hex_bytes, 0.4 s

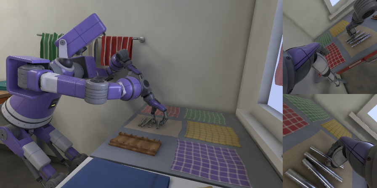R 117 360 961, 0 100 1, 99 0 -15, 19, tips 15 30 124, 21 64 125, 4 63 125, -12 64 121. L -33 204 1221, 0 100 0, -96 0 27, 96, tips 15 12 123, 21 -106 124, 4 -106 125, -13 -107 122. Base. Camera 1157, 1 21 98, 100 -6 0

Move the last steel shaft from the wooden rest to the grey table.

80B8077E293D806862C16800800800800800800800800800800800800800800800800800800000800800800800800800800800800800800800800800800
